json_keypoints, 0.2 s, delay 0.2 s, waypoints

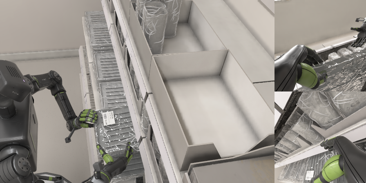R 418 -208 343, 1 99 -15, 99 -3 -11, 96, tips 15 -12 123, 21 106 124, 4 106 125, -13 107 122, -28 104 102. L 375 84 142, 80 -55 25, 34 7 -94, 24, tips 17 -31 123, 20 -71 126, 4 -69 126, -12 -68 122, -27 -68 109. Camera 296 -883 1302, 20 69 -69, 98 -21 7
{"right": {"points": [416.5, -326.4, 360.8, 359.9, -206.3, 348.8, 475.2, -209.3, 336.5], "thumb": [14.9, -12.0, 123.1], "index": [21.1, 105.6, 124.2], "middle": [3.9, 106.3, 125.3], "ring": [-12.6, 106.7, 121.6], "little": [-28.2, 104.3, 102.2]}, "left": {"points": [279.5, 149.9, 112.1, 383.0, 85.8, 121.4, 367.7, 82.6, 162.9], "thumb": [16.6, -31.0, 123.2], "index": [20.0, -71.1, 125.6], "middle": [3.7, -69.5, 125.6], "ring": [-12.3, -68.0, 121.6], "little": [-27.2, -67.6, 109.0]}}

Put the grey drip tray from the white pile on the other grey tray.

{"right": {"points": [416.3, -326.5, 360.7, 359.7, -206.5, 348.7, 475.0, -209.4, 336.4]}, "left": {"points": [277.7, 91.2, 101.8, 377.9, 26.4, 121.4, 367.2, 24.6, 148.4], "thumb": [9.3, -65.8, 106.7], "index": [20.2, -45.9, 116.7], "middle": [4.7, -56.5, 119.9], "ring": [-12.3, -62.7, 119.9], "little": [-25.2, -65.6, 109.0]}}
